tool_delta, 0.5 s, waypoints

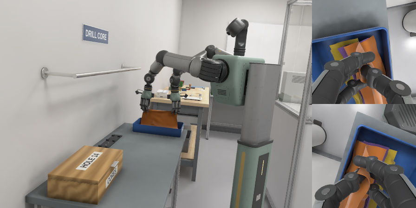R 167 392 1964, 8 100 4, 25 2 -97, 0, tips 0 -5 144, 23 -6 144, 0 10 150, -23 -5 144. L -50 395 1985, -6 100 3, 44 -1 90, 0, tips 0 3 144, 23 6 143, 0 -13 150, -23 3 144. Base. Camera 534, 1 17 98, 100 -7 0

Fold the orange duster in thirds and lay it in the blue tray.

R507478520504500500500t500511494i500500500m500485494r500499500 L507523520496501500500t500489494i500500499m500516493r500500499 B500500500
